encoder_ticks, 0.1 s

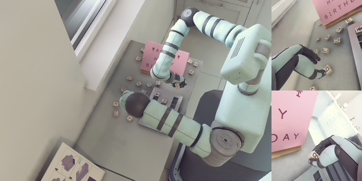R joints 77 42 -96 105 136 -107 -99, 311 -161 55, 0 0 -100, -87 -49 0, 17, tips 13 25 104, 17 54 105, 4 55 105. L joints 110 20 -143 89 140 13 -12, 506 18 57, 0 0 -100, -63 77 0, 29, tips 13 -19 105, 18 -60 106, 3 -60 105. Torso joints 288. Base. Camera 134 608 1403, 24 -43 -87, -92 -39 -6
2927,2529,954,3247,3599,828,923,17,13,25,104,17,54,105,4,55,105,3301,2277,423,3056,3638,2194,1914,29,13,-19,105,18,-60,106,3,-60,105,288,0,0,2048

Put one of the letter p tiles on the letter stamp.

2908,2566,982,3238,3624,927,1016,2,13,28,104,17,52,105,4,53,105,3301,2276,423,3056,3639,2194,1914,29,13,-19,105,18,-60,106,3,-60,105,288,0,0,2048
